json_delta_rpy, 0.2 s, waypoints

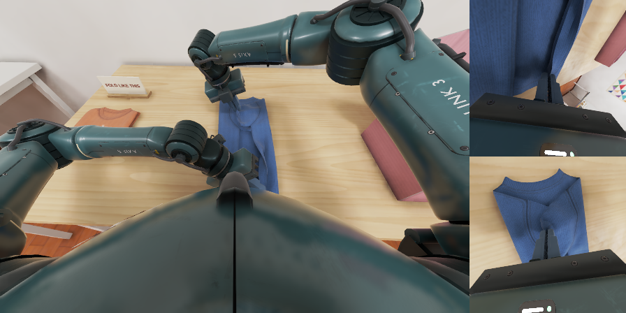R 552 -6 824, 21 -36 -91, -1 -93 37, 3. L 256 -60 806, -13 -69 -71, 1 -72 70, 3. Base. Head 0 55. Camera 101 0 1169, 57 0 -82, 0 -100 0

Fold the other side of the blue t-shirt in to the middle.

{"right": {"position": {"x": 0.4, "y": -0.2, "z": -0.6}, "rotation": {"roll": -0.4, "pitch": 0.1, "yaw": -0.1}, "grip": 0.00}, "left": {"position": {"x": -0.1, "y": 0.3, "z": -0.5}, "grip": 0.00}, "base": {"forward": -0.1, "left": 0.0, "turn_left": 0.0}}
